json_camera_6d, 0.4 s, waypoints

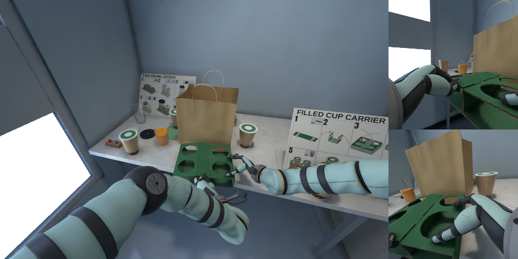R 146 155 639, -78 34 52, 23 -62 75, 81, tips 20 -6 105, 18 86 105, 9 90 104. L 40 196 605, 4 -6 100, 85 52 0, 0, tips 27 -51 96, 17 -37 101, 3 -48 106. Base. Head 4 22. Camera 549, -2 -83 -56
{"right": {"position": [0.146, 0.155, 0.639], "rotation": [-0.580, -0.706, -0.406, 0.232, -0.621, 0.748], "gripper": 0.081, "thumb": [0.020, -0.006, 0.105], "index": [0.018, 0.086, 0.105], "middle": [0.009, 0.090, 0.104]}, "left": {"position": [0.040, 0.196, 0.605], "rotation": [0.519, -0.852, -0.072, 0.854, 0.520, 0.000], "gripper": 0.000, "thumb": [0.027, -0.051, 0.096], "index": [0.017, -0.037, 0.101], "middle": [0.003, -0.048, 0.106]}, "base": [0.000, 0.000, 0.000], "head": [0.070, 0.384]}

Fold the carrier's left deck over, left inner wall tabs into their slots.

{"right": {"position": [0.146, 0.161, 0.643], "rotation": [-0.581, -0.713, -0.391, 0.241, -0.610, 0.755], "gripper": 0.081, "thumb": [0.013, -0.007, 0.104], "index": [0.018, 0.086, 0.105], "middle": [0.003, 0.087, 0.105]}, "left": {"position": [0.035, 0.181, 0.583], "rotation": [0.182, -0.976, -0.121, 0.949, 0.206, -0.237], "gripper": 0.055, "thumb": [-0.003, 0.004, 0.100], "index": [0.020, -0.072, 0.105], "middle": [0.003, -0.058, 0.106]}, "base": [0.000, 0.001, 0.000], "head": [0.067, 0.384]}
